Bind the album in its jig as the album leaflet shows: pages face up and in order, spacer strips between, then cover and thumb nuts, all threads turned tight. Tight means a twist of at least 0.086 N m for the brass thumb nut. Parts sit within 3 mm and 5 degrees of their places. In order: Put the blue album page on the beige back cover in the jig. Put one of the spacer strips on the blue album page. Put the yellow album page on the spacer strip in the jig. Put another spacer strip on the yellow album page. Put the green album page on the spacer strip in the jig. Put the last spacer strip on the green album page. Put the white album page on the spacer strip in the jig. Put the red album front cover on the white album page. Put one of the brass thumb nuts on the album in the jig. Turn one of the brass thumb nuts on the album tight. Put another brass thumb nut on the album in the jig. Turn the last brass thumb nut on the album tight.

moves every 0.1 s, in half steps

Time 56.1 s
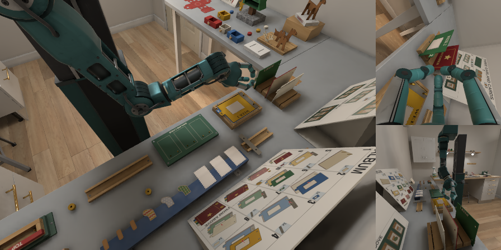C555 R564622393586540531551434445012t500482651i511506651m489506651e462602346

R510504520477456467500t500502501i503502502m497502502
R509502518478460469500t500502500i497499499m503498499
R509504513482464473500t500496503i507504504m493504504
R507504510486472480500i505503502m495503502
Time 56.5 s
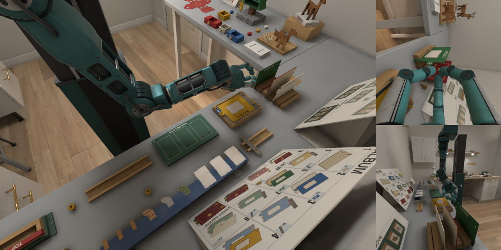C555 R566623397583528549547417469010t500485652i511506651m489506651e463601345

R504502507491482487500
R502500504494490492500
hold
R500500500
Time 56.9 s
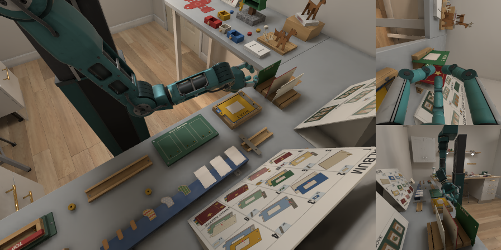C555 R566623398581526553544414475016t500483652i514508652m486508653e464601345

hold
hold
R505502506
R512504512
R523506520
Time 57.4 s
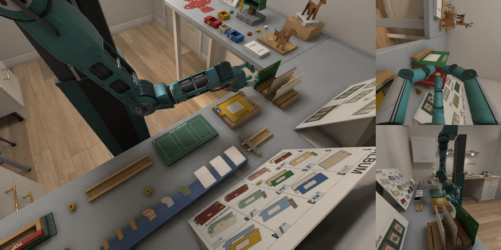C555 R567623399581526553544414475016t500483652i514508652m486508653e466600346

R529510522
R529510523
R528508520
R523506515
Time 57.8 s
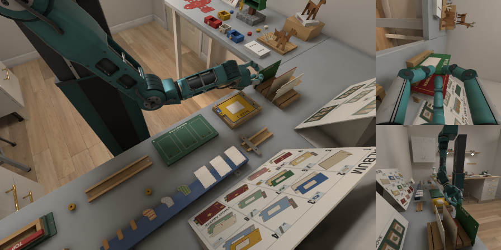C555 R574625404581526553544414475016t500483652i514508652m486508653e472597349

R517504512
hold
R503500501
R500502500
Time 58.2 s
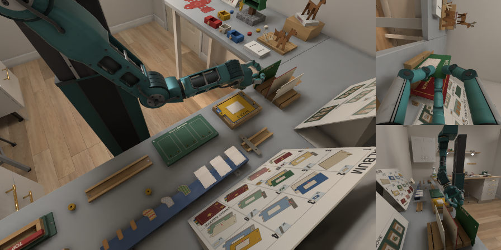C555 R576626405581526553544414475016t500483652i514508652m486508653e474596350

hold
Rt500503500i498499500m503499500
Rt500505500i496498500m504497500
Rt500505500i496497500m505497500
Rt500505500i495497500m505497500
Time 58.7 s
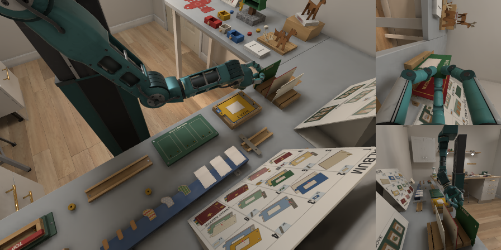C555 R576626405581526553544414475009t500488653i512507653m489506653e474596350

Rt500505500i495497500m505497500
Rt500505500i495497500m501499500
Rt500500499i494497499
Rt500507496i491495494m511493493
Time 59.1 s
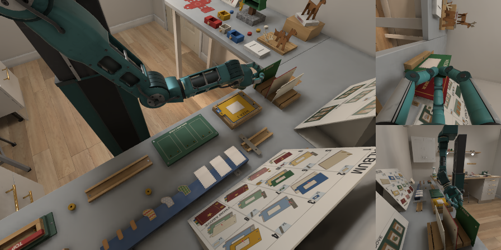C555 R576626405581526553544414475003t500491653i508504654m490506654e474596350

Rt500518488i478487482m527485480
Rt500528481i467481468m537479467
R499498498t500529479i465480465m538478464
R494490496
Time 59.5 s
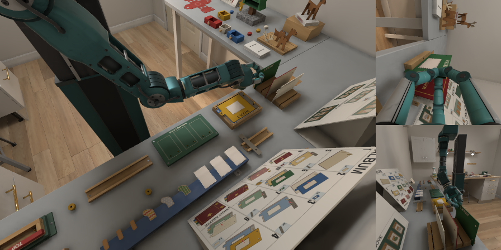C555 R576626405581526553544414475000t500494651i506503651m492505652e474596350

R487480491
R480464487
R476446483
R473422482
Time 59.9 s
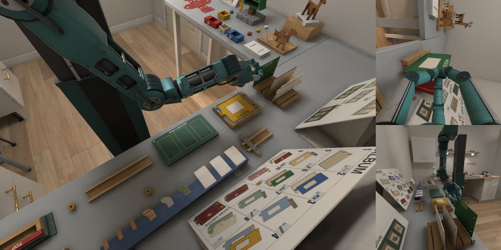C555 R573620403581526553544414475000t500494651i506503651m492505652e471598348

R474406479
R474408475507498505500
R472430467517498512500
R474468457531498523500
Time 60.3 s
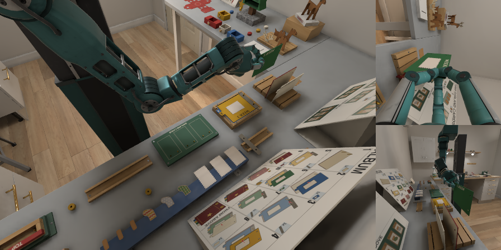C555 R566601397579527555548417471000t500494651i506503651m492505652e470598346

R473504449541498533500
R472520443549500541500
R472522443551500540500
R472524443551502540500
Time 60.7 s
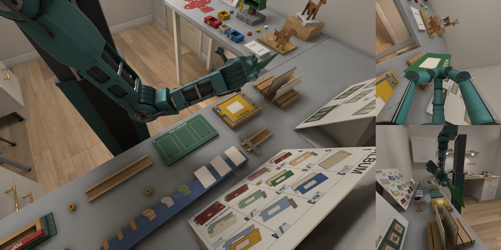C555 R560604386572527564566445449000t500494651i506503651m492505652e468600338

R470524443549502541500
R471524445548504539500
R471526445548504539500
R471530445547506541500
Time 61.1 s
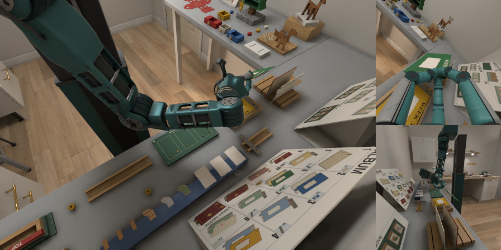C555 R554609375566523571575487435000t500494651i506503651m492505652e464601332

R470532443545508542500
R468540444542510544500
R469546442538510546500
R473548446531510545500
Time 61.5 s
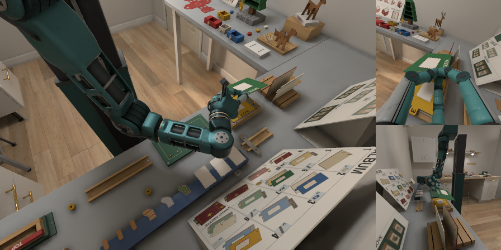C555 R548616364564521574569526433000t500494651i506503651m492505652e460602328

R478544455524508539500
R482536469514506529500
R488524481509504518500
R494512492503502510500
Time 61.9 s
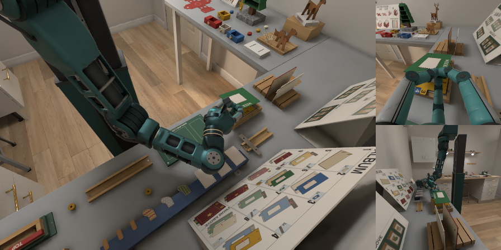C555 R543625355562526574555553436000t500494651i506503651m492505652e458603326

hold
hold
hold
R506502504499500503500
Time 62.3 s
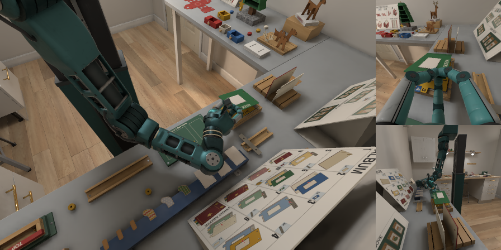C555 R543625355562527574554554436000t500494651i506503651m492505652e458603326

R512506507498500505500
R512512507
R506516504
R501518502
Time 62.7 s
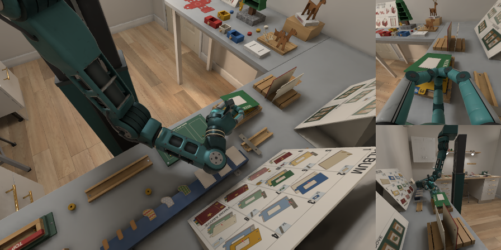C555 R545628356561529574553555435000t500494651i506503651m492505652e460602326

R500518500
hold
R500506500
R501502502
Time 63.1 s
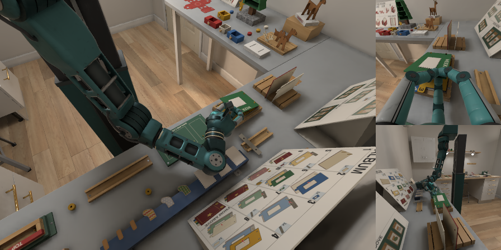C555 R545630356561529574553555435000t500494651i506503651m492505652e461602326

hold
Rt500521485i473484476m530483475
R500500500499500503500t500508496i490494494m511493494
R500502500496500506500t500499500i501500500m499500500
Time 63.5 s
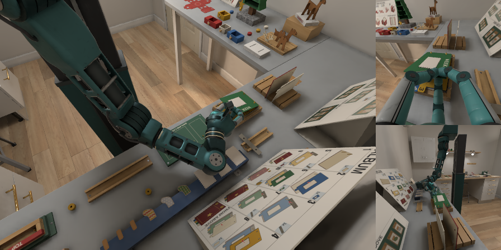C555 R545630356561530574552555435000t500494651i506504652m491505653e461602326

R500502500495500507500t500499500
R501502502495500507500t500499499i501501499m499500499
R503502501496500506500t500498499i501501499m499500499
R503504501496500506500t500495500i505503500m496502499
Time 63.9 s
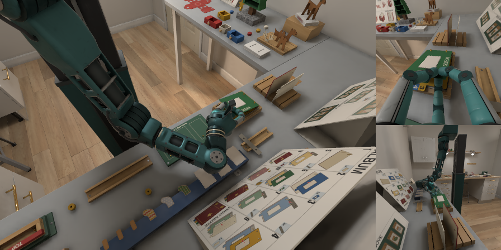C555 R545631356559535573549556433004t500491651i508505651m489507653e460602326

R500504500495500507500t500492501i508505501m494503499
R496502497492500511500t500493501i508505501m494503499
R488500493491500513500t500495501i505503501m497502500
R480498486488500517500m500500501
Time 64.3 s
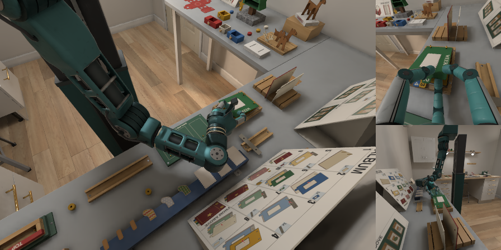C555 R543631355556544570545555430020t500483652i516509652m483510652e459602327

R470498479486500518500
R468492476486500520500
R477474476486504525500
R490456480486512529500
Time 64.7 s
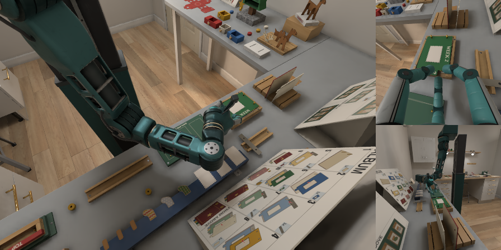C555 R538628350548560564534554423020t500482652i516509653m484509653e456603327

R507456488484524535500
R520468495482534540500
R530480503481542543500
R533490508482546540500
